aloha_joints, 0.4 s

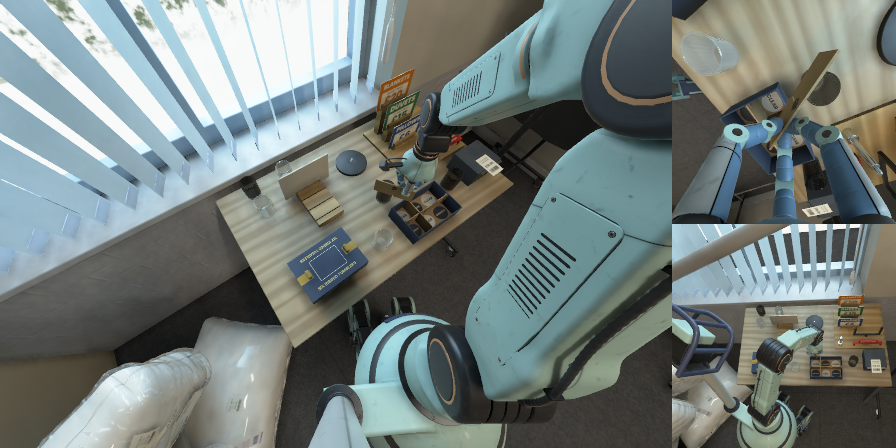R joints 4 13 119 2 39 21, 384 -25 140, -1 1 -100, 89 -45 -1, 0, tips 0 -9 146, 6 4 146, -5 4 146. Torso joints 226. Base. Camera 35 206 690, 42 -3 -91, -7 -100 0
[0.069, 0.226, 2.079, 0.038, 0.677, 0.371, 0.00, 0.000, -0.009, 0.146, 0.006, 0.004, 0.146, -0.005, 0.004, 0.146, 0.226, 0.000, 0.000, 0.000]

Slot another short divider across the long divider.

[0.335, 0.246, 2.101, 0.104, 0.651, 0.526, 0.02, 0.000, 0.006, 0.138, -0.011, -0.006, 0.134, 0.010, -0.006, 0.134, 0.226, 0.000, 0.000, 0.000]
